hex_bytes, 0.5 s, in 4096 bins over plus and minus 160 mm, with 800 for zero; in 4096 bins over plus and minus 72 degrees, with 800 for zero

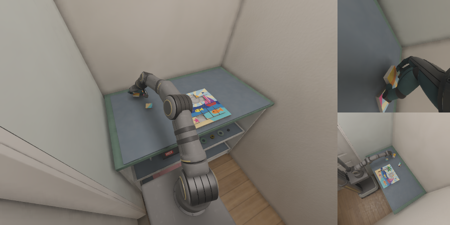R -218 548 662, 3 90 44, -100 0 7, 24, tips 14 14 91, 13 64 91, 6 36 58. Base. Camera 584, 0 74 67, 100 0 0

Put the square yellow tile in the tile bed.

7FE38982B7617FB6B3E2B8008008008008008008008017CB800800800
